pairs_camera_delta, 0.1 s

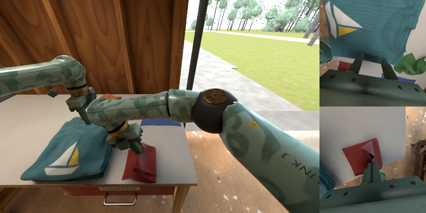R -85 173 445, 37 75 54, 93 -30 -21, 3. L -301 48 498, 0 81 58, -1 -58 81, 52. Base. Head 0 36. Camera 1318, 0 -81 -58

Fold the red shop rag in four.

R: position x=-7 y=+4 z=+4 rotation rx=+0.0 ry=-0.6 rz=+0.8 grip=-2 | base forward=+0 left=+0 turn_left=+0.0
